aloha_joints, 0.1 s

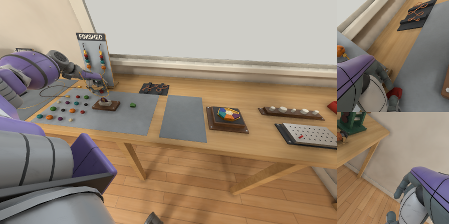R joints 154 78 -116 97 -117 87 -107, 506 -506 166, 0 0 -100, 56 -83 0, 16, tips 17 25 107, 17 69 108, 6 43 74, -10 40 66. L joints 147 102 -123 55 120 -61 -60, 328 704 8, 0 0 -100, -100 8 0, 6, tips 18 -31 107, 18 -61 108, 6 -43 67, -10 -41 59. Torso joints 394. Base. Head 40 46. Camera 160 52 393, 54 45 -71, 64 -77 0
[2.573, 1.777, -2.143, 0.956, 2.092, -1.064, -1.055, 0.06, 0.018, -0.031, 0.107, 0.018, -0.061, 0.108, 0.006, -0.043, 0.067, -0.010, -0.041, 0.059, 2.693, 1.355, -2.016, 1.701, -2.050, 1.525, -1.863, 0.17, 0.017, 0.025, 0.107, 0.017, 0.069, 0.108, 0.006, 0.043, 0.074, -0.010, 0.040, 0.066, 0.394, 0.000, 0.000, 0.000, 0.697, 0.795]

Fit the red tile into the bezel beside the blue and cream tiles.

[2.526, 1.797, -1.931, 1.039, 1.943, -1.158, -0.919, 0.00, 0.018, -0.036, 0.104, 0.019, -0.054, 0.105, 0.006, -0.043, 0.064, -0.010, -0.041, 0.057, 2.693, 1.356, -2.016, 1.700, -2.050, 1.524, -1.864, 0.17, 0.016, 0.025, 0.107, 0.017, 0.069, 0.108, 0.006, 0.043, 0.074, -0.010, 0.040, 0.066, 0.394, 0.000, 0.000, 0.000, 0.696, 0.795]
